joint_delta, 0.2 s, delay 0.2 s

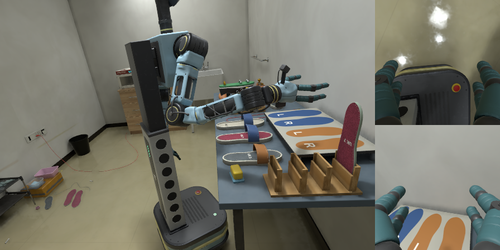R joints -28 3 65 122 100 -48 34, 341 -545 1095, 99 -12 -1, -12 -98 -14, 94, tips 18 -55 131, 19 55 131, -19 55 131, -19 -56 131. L joints -2 16 -113 36 -17 -40 -55, 14 275 497, 16 24 -96, 99 -7 15, 112, tips 19 66 131, 19 -66 131, -19 -66 131, -19 66 131. Torso joints 778. Base. Camera -301 -1016 1281, 33 87 -37, 91 -40 -14

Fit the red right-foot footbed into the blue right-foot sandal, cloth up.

R559483566361491569343501t500500500r500500500 B500500500
